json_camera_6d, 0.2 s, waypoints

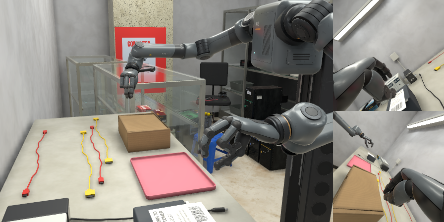R -157 -69 1293, -6 98 -19, -13 -20 -97, 0, tips 16 40 123, 24 52 125, 6 50 124, -13 41 61. L 96 96 631, -68 73 -3, 68 65 34, 31, tips 17 -23 123, 26 -70 124, 6 -71 124, -13 -40 67. Base. Camera 419, 0 -97 -25
{"right": {"position": [-0.157, -0.069, 1.293], "rotation": [0.989, 0.032, -0.142, -0.133, -0.196, -0.972], "gripper": 0.000, "thumb": [0.016, 0.040, 0.123], "index": [0.024, 0.052, 0.125], "middle": [0.006, 0.050, 0.124], "ring": [-0.013, 0.041, 0.061]}, "left": {"position": [0.096, 0.096, 0.631], "rotation": [-0.271, -0.214, 0.938, 0.680, 0.647, 0.345], "gripper": 0.031, "thumb": [0.017, -0.023, 0.123], "index": [0.026, -0.070, 0.124], "middle": [0.006, -0.071, 0.124], "ring": [-0.013, -0.040, 0.067]}, "base": [0.000, 0.000, 0.000]}

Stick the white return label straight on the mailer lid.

{"right": {"position": [-0.157, -0.069, 1.292], "rotation": [0.989, 0.032, -0.142, -0.133, -0.195, -0.972], "gripper": 0.000, "thumb": [0.017, 0.044, 0.122], "index": [0.024, 0.049, 0.124], "middle": [0.006, 0.049, 0.124], "ring": [-0.013, 0.041, 0.061]}, "left": {"position": [0.128, 0.105, 0.601], "rotation": [-0.301, -0.250, 0.920, 0.649, 0.653, 0.390], "gripper": 0.031, "thumb": [0.017, -0.022, 0.123], "index": [0.025, -0.070, 0.125], "middle": [0.006, -0.071, 0.124], "ring": [-0.013, -0.041, 0.066]}, "base": [0.000, 0.000, 0.000]}
